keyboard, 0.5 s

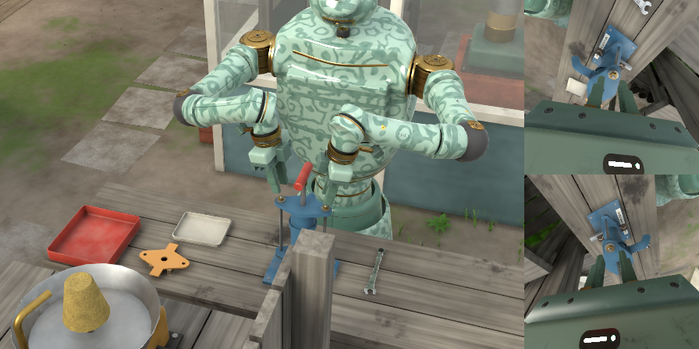R 23 1038 1341, 21 98 -6, 50 -5 87, 26. L 134 1044 1303, -19 98 8, 0 8 -100, 26. Base. Camera 1316, -1 60 80, 100 2 0

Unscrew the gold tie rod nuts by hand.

R> d1 f15 s1 x7 L> a1 f4 k1 e6 x7
